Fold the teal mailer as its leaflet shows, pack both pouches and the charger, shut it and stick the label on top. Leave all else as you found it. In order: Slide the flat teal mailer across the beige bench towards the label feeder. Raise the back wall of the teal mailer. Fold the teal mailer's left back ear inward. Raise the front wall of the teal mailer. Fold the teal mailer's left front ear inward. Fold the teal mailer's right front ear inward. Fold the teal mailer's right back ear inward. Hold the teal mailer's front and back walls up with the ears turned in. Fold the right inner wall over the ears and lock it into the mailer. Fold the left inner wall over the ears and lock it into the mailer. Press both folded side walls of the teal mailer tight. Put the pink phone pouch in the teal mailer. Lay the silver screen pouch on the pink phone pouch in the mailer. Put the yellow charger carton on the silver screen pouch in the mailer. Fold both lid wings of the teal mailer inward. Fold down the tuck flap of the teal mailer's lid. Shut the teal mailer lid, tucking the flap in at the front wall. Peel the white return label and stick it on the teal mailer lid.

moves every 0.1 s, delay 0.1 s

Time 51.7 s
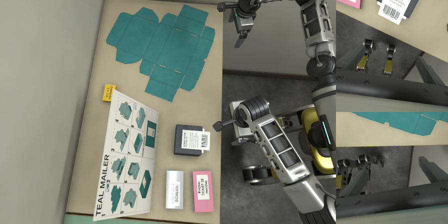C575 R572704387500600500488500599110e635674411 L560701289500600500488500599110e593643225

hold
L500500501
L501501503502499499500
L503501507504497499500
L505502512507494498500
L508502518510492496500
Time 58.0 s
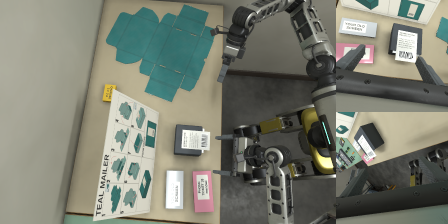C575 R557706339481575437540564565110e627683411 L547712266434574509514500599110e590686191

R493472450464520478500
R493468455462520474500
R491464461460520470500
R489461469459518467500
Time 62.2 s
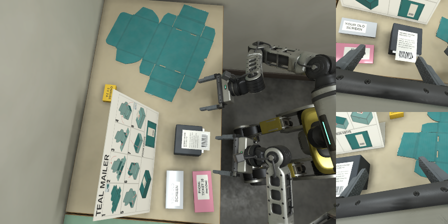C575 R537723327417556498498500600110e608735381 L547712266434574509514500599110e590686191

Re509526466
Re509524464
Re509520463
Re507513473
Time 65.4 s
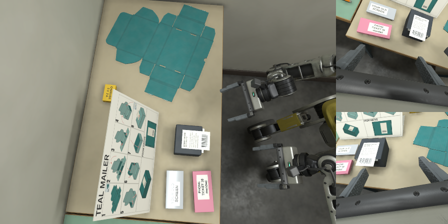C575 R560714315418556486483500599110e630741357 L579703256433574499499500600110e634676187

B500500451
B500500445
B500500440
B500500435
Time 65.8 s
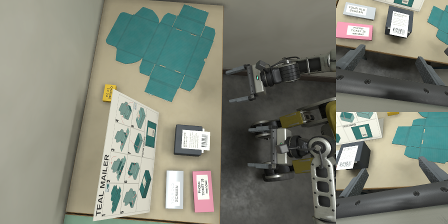C575 R565714335417556499499500600110e641741365 L575703274434574510515500599110e619676196

R500500501 L500500501 B500500431
B500500427
B500500423
B500500421
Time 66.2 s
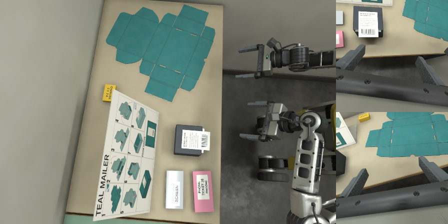C575 R580714365419556520524500597110e663741375 L574703303438574526539500592110e596676219

B500500420
B500500419
B500500418
B500500419
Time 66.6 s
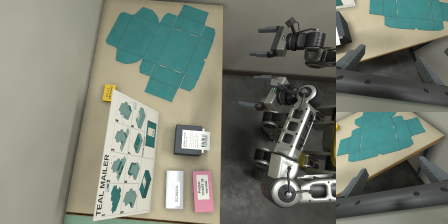C575 R599714386426556537544500590110e679741379 L580703328446574539558500582110e585676238

B500500421
B500500423
B500500425
B500500429
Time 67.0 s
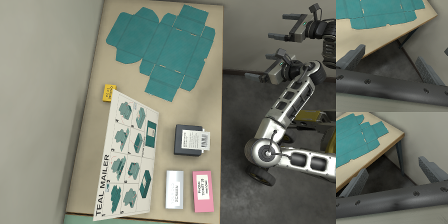C575 R628714407438556556567500574110e706741377 L594703356458574552578500563110e573676271

B500500434
B500500438
B500500443
B500500449
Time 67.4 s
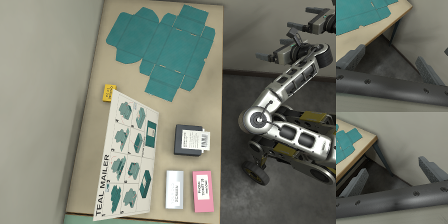C575 R650714416449556566579500561110e719741374 L607703371468574558588500548110e572676289

L499500500 B500500456
R499500499 B500500463
B500500470
R499500500 L500500499 B500500477
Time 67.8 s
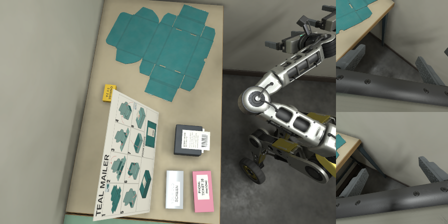C575 R666714420458556572586500551110e730741369 L618703381476574562593500537110e573676305

B500500484
R499500500 L499500499 B500500492
B502500502
B506500513
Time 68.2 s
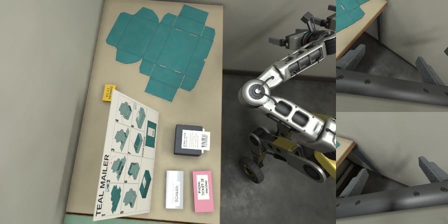C575 R670714421461556573588500547110e734741367 L621703383478574563594500533110e573676311

B512500524
B519500535
R499501500 L499500500 B525501546
R498501500 L498500500 B529502555
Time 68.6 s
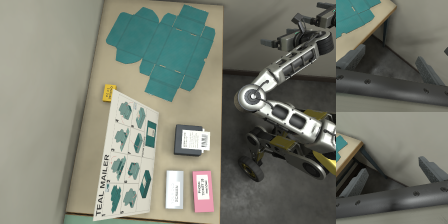C575 R656714424455556570584500555110e726741374 L610703383473574561591500541110e569676307

B533502563
B536502569
B538502573
B539503575
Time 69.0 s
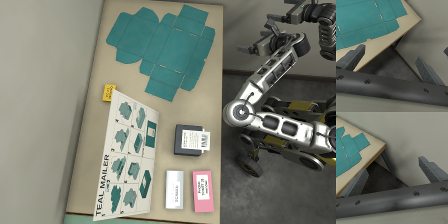C575 R620714426442556559571500570110e700741390 L583703376461574554581500558110e559676295

B539503576
B538503574
B537503570
B534502565
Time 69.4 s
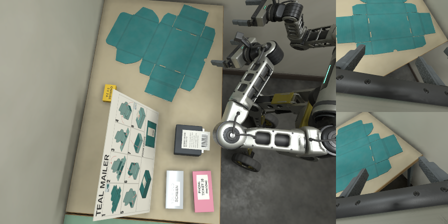C575 R575714418429556542551500586110e657741405 L552703361449574543564500577110e549676274

B530501558
L501500500 B525501549
B520501539
B515501528
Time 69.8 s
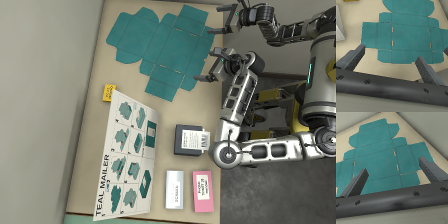C575 R551714409423556532538500592110e637741408 L536703349443574535552500585110e546676264

R501499501 B509500517
L501500501
hold
R501500500
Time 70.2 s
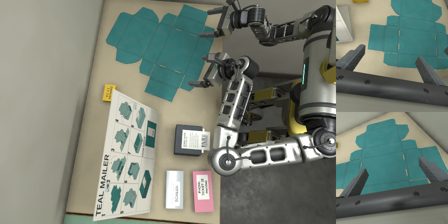C575 R544714406422556528534500594110e627741408 L532703345442574532548500588110e545676259

hold
hold
hold
R492509520498501494473 L479514504499498497473
R484518540495501488460 L459528508498497495460
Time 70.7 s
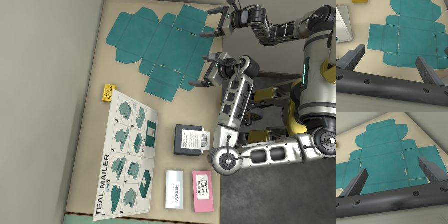C575 R545714406422556528534500594110e628741408 L532703345442574532548500588110e546676259

R481521548494501486460 L451535510497497494460
R482520547495502486460 L452534510497497494460
R482520547495502486460 L452533509497496494460e499508519
R482520546495501487460 L452534509497496494460
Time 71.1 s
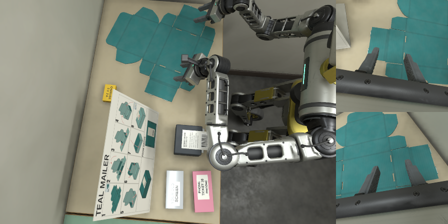C575 R537723425435572525536500593041e622735415 L513716349447580526544499590041e545683263

R483519547495501487500 L452532510497497494500
R484518543495502487500 L456531509497497495500
R490511526497501492500 L473519505499498497500
R497503508 L492506502
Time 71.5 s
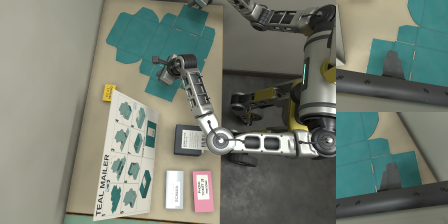C575 R529731445452586519538501592000e613726422 L492731353453586519538500592000e546686276

L500499500
hold
R498503501501501501500 L498503501500500501500
R487515505503500505500 L487515505502500505500
